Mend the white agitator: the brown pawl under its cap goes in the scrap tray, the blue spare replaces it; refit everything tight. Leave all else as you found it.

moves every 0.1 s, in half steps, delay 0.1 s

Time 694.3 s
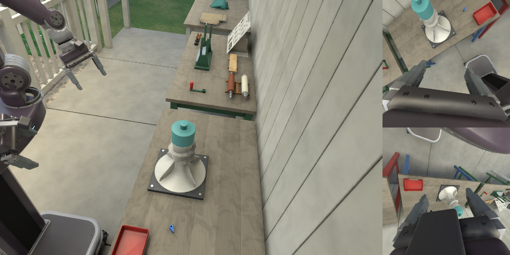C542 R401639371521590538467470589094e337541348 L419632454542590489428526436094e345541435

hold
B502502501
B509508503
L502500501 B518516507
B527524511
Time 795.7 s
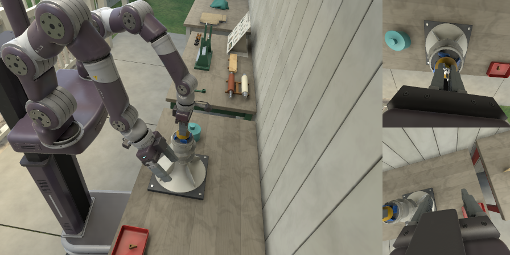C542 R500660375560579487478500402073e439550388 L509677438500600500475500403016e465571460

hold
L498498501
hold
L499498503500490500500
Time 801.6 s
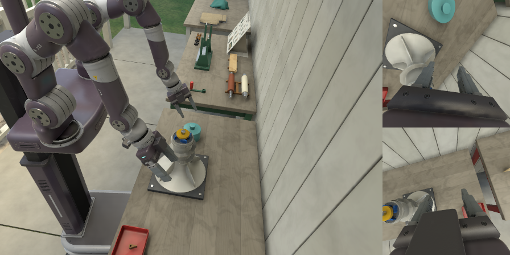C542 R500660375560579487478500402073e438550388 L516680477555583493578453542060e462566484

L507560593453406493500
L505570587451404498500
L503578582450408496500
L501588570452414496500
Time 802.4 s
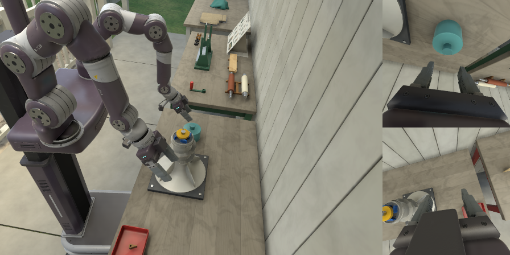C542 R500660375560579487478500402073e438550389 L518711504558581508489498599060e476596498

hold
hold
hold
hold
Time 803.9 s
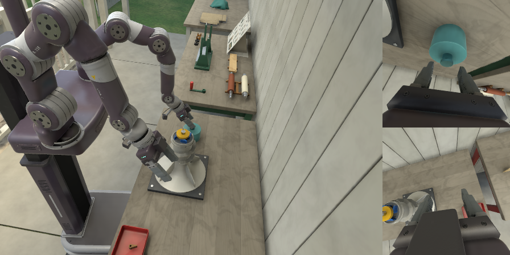C542 R500660375560579487478500402073e437551389 L524723504558581508486500599060e479608498

L516530503
L509518501
hold
hold
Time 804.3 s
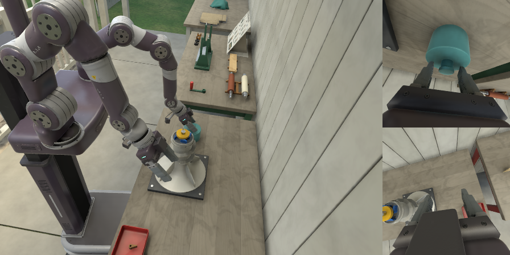C542 R500660375560579487478500402073e437551389 L526728504558581508486500599060e480613498

L498496501499502498461
hold
L498498501500500500500
hold
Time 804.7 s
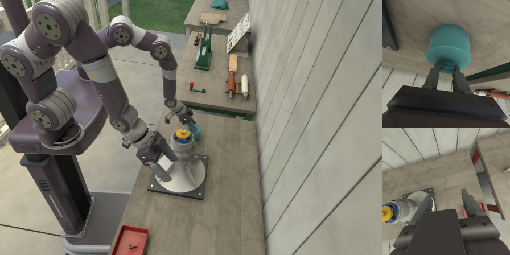C542 R500660375560579487478500402073e437551389 L526727504558581508487500599032e480613498

hold
hold
L500488500
L499470498
L499432496
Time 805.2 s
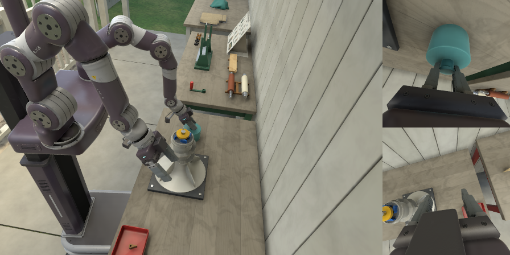C542 R500660375560579487478500402073e437551389 L527725504558581508487500599032e480610498

L497398491500502500500
L496376482500504500500
L495368472500506500500
L493368460500510500500
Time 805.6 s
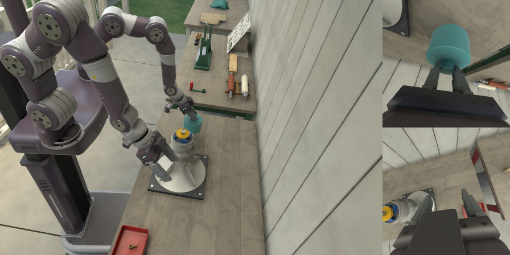C542 R500660375560579486478500402073e437551389 L526702501559581506489500599032e474588495

L491370448500514500500
L487374439500516500500
L487378431500518500500
L483386421500520500500
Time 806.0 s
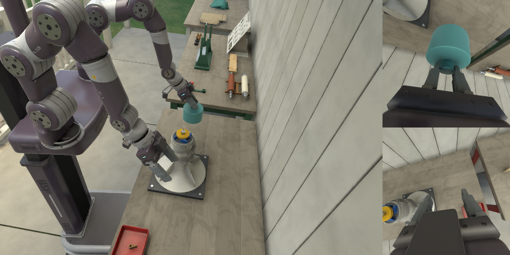C542 R500660375560579486478500402073e437551389 L523676489559581501500499600032e461566489

L481390414498522501500
L479396403498526501500
L477404398500528500500
L476414388500530500500
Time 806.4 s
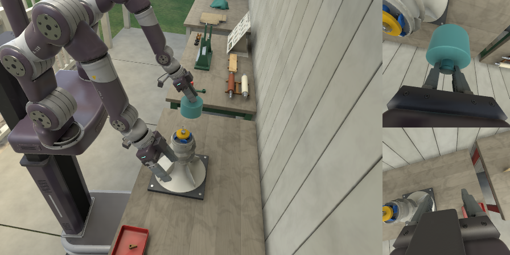C542 R500660375560579486478500402073e437551389 L519655470558581491517499599032e445553483

L471424379498532501500
L469440369498534501500
L469464369500534500500
L474506395500526500500
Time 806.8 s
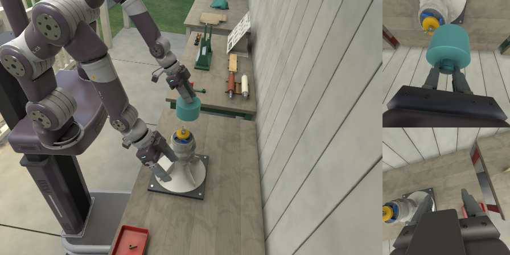C542 R500660375560579486478500402073e437551389 L514643446554581478539500592032e437548478

L481542426499518498500
L488562460
L492566484
L495562498
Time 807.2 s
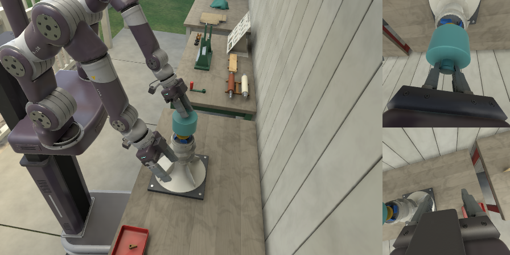C542 R500660375560579487478500402073e437551389 L512654436553581473546499589032e444553471

L496554501
L496532501
hold
L496500501
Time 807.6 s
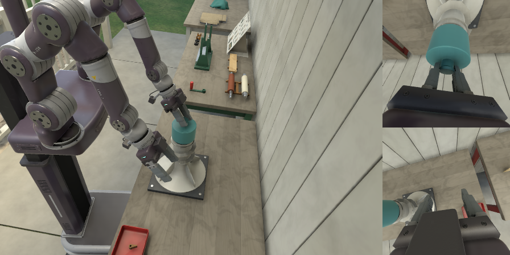C542 R500660375560579487478500402073e437551389 L511662436553581473546499589032e448557469

hold
hold
hold
hold
L497496503
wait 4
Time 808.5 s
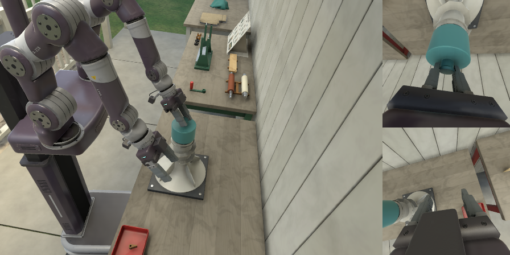C542 R500660375560579487478500402073e437551389 L511662437553581473546499589032e448557469

L498500501
L498502501
L496506501
L496508501
L498510501
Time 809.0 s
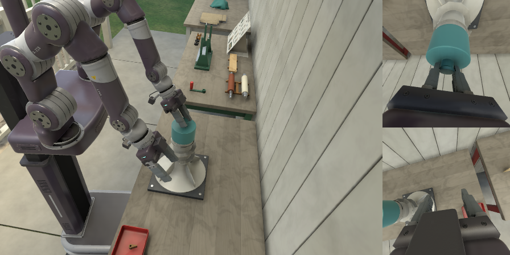C542 R500660375560579487478500402073e437551389 L511664437553581473546499589032e449558469

L499510503
L499510503498500501500
L498508501
L498510501500500500500
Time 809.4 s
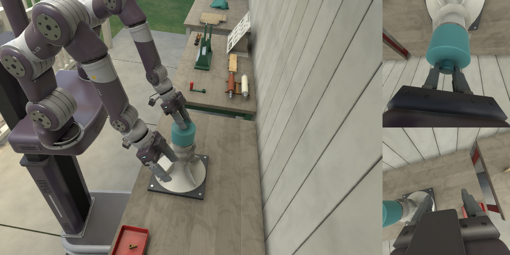C542 R500660375560579487478500402073e437551389 L511666437552581473546500589032e450560468

L496508501
hold
hold
hold
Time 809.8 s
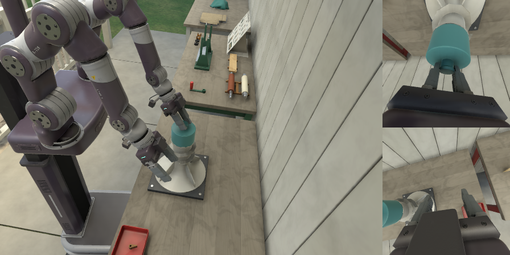C542 R500660375560579487478500402073e437551389 L511667437553580473546500589032e451560468

L497504503
L497508503
L498510501
L498514501
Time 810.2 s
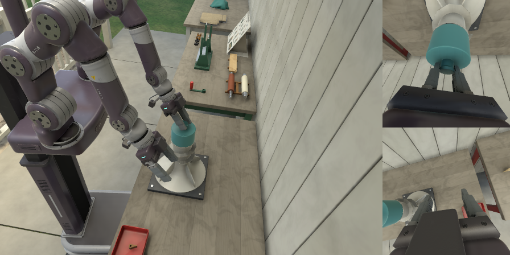C542 R500660375560579487478500402073e437551389 L511667437553580473546500589032e451560468

L499516503
L499518503
hold
hold
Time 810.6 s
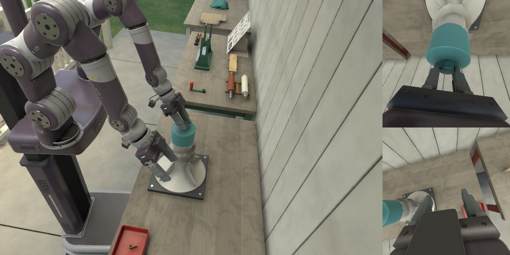C542 R500660375560579487478500402073e437551389 L511667436553580473546500589032e451561468

hold
L497520503
hold
L499522503
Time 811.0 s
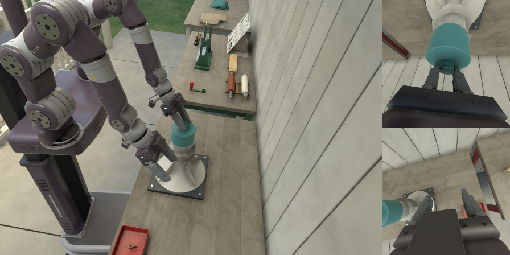C542 R500660375560579487478500402073e437551389 L511667437554580472546500589032e451561468

hold
L497524503
hold
hold
L498516501
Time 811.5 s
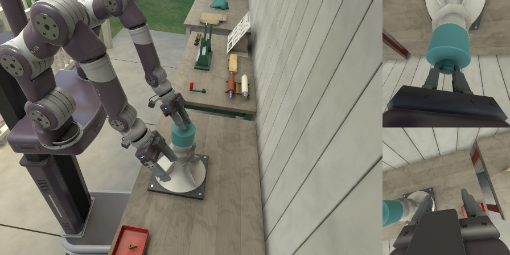C542 R500660375560579487478500402073e437551389 L511667437554580472546500589032e451561468

L499510503
L497502503
L497496503
L497494503
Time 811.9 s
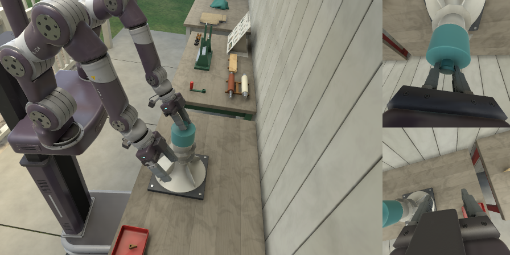C542 R500660375560579487478500402073e437551389 L511667437552581473546500589032e450560468

hold
hold
L498496501500500500529
hold
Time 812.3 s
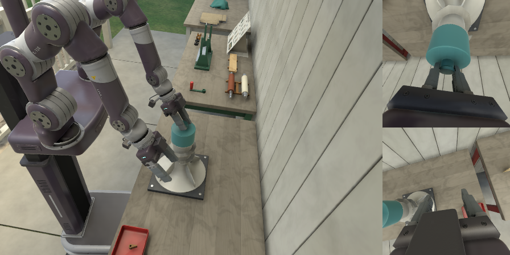C542 R500660375560579487478500402073e436551389 L511667437552581473546500589034e451560468

L497498503
hold
hold
hold
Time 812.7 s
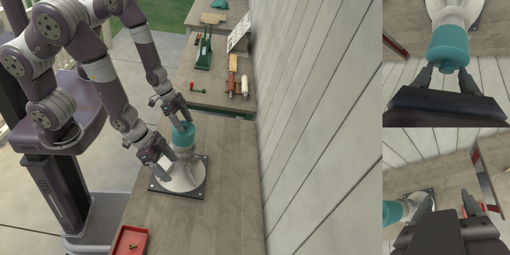C542 R500660375560579487478500402073e437551389 L511667437552581473546500589061e451560468

hold
L498498501
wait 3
L498470501
L496440508
L491426535499492498500
L484428571499484498500
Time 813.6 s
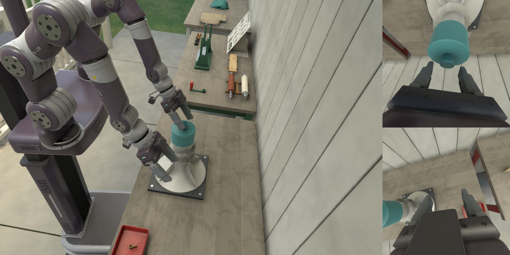C542 R500660375560579487478500402073e437551389 L511659438552581473545500589061e444554472

L479440609499476498500
L476456638499468498500
Re498500501 L472474651499462498500e454468550
L472486651501460497500
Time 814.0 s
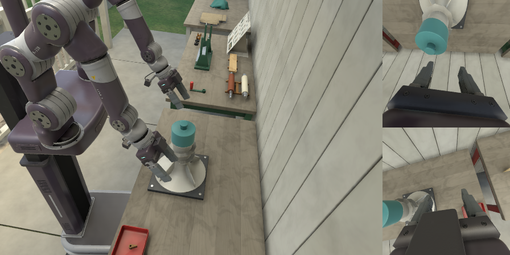C542 R500660375560579487478500402073e437551389 L506648460558580483528501596061e432546483

L476504625501466497500
L483518591502474499500
L490516552502484499500
L496506520
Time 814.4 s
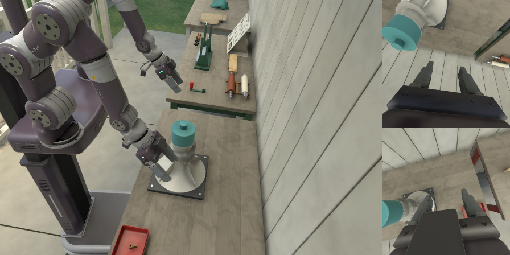C542 R500660375560579487478500402073e436551389 L502650482561579495507501600061e430546488

hold
L499498503
hold
hold
